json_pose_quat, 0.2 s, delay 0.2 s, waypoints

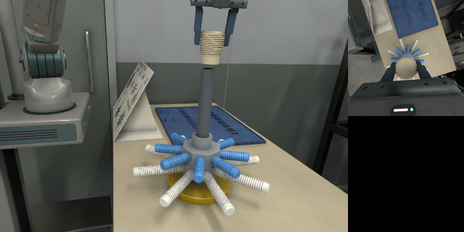R 493 -338 386, 8 34 -94, 97 -25 -1, 55. Base. Camera 271 -851 391, 25 91 -33, 97 -25 4
{"arm": {"position": [0.493, -0.338, 0.386], "rotation": [0.114, -0.779, -0.602, -0.137], "gripper": 0.055}, "base": [0.000, 0.000, 0.000]}

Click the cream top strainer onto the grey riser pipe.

{"arm": {"position": [0.490, -0.337, 0.377], "rotation": [0.112, -0.779, -0.602, -0.139], "gripper": 0.045}, "base": [0.000, 0.000, 0.001]}
